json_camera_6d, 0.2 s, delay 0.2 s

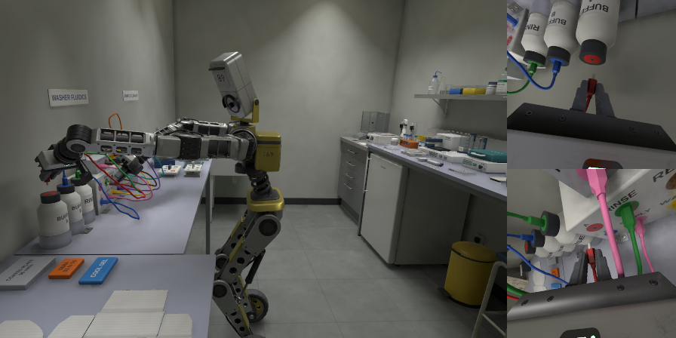R -550 50 1226, -57 75 -34, -7 37 93, 16. L -618 21 930, -73 49 48, -47 16 -87, 16. Base. Camera 489, 3 -97 -24
{"right": {"position": [-0.550, 0.050, 1.226], "rotation": [-0.822, -0.548, 0.154, -0.070, 0.366, 0.928], "gripper": 0.016}, "left": {"position": [-0.618, 0.021, 0.930], "rotation": [0.505, 0.856, -0.109, -0.466, 0.164, -0.869], "gripper": 0.016}, "base": [0.000, 0.000, 0.000]}

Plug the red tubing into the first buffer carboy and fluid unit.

{"right": {"position": [-0.552, 0.061, 1.229], "rotation": [-0.822, -0.549, 0.155, -0.068, 0.365, 0.929], "gripper": 0.000}, "left": {"position": [-0.622, 0.019, 0.927], "rotation": [0.483, 0.874, -0.046, -0.440, 0.197, -0.876], "gripper": 0.000}, "base": [0.000, 0.000, 0.000]}
